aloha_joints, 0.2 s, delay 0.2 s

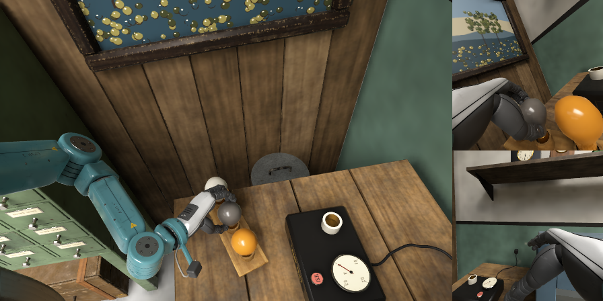R joints 16 17 -15 140 20 -69 53, 454 -91 338, 41 68 -60, 89 -18 41, 96, tips 15 -12 123, 21 106 124, 4 106 125. L joints 21 46 -60 115 -29 -99 124, 437 326 95, 55 19 -81, -39 -80 -46, 51, tips 16 -13 125, 21 -80 125, 4 -78 125. Torso joints 428. Camera 466 -2 724, -1 64 -77, 98 -13 -12
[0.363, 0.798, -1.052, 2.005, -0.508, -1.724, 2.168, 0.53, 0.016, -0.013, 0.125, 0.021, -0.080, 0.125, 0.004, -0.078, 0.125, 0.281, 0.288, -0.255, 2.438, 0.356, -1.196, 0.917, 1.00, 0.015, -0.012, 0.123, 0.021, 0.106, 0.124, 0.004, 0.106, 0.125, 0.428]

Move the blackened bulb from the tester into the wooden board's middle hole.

[0.361, 0.798, -1.053, 2.010, -0.510, -1.728, 2.168, 0.57, 0.016, -0.010, 0.125, 0.021, -0.082, 0.126, 0.004, -0.080, 0.125, 0.281, 0.288, -0.255, 2.438, 0.356, -1.196, 0.917, 1.00, 0.015, -0.012, 0.123, 0.021, 0.106, 0.124, 0.004, 0.106, 0.125, 0.428]
